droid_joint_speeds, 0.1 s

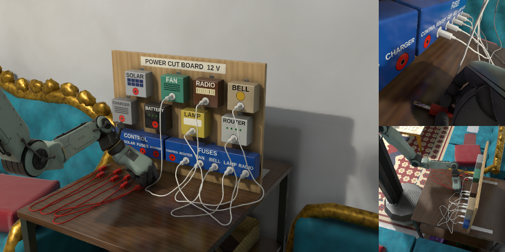R joints -8 23 69 -35 -78 104, 718 -25 1, 34 9 -94, 8 -99 -7, 0, tips 22 43 129, 25 71 131, 8 52 78, -14 50 70. Torso joints 645. Base. Camera -471 -949 694, 81 50 -31, 52 -85 -1

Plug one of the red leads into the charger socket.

[-0.01, -0.07, 0.37, 0.03, -0.25, -0.16, 1.00, 0.000, 0.000, 0.000, 0.000, 0.000, 0.000, 0.000, 0.000, 0.000, 0.000, 0.008, -0.014, 0.000, 0.000, 0.000, 0.00]
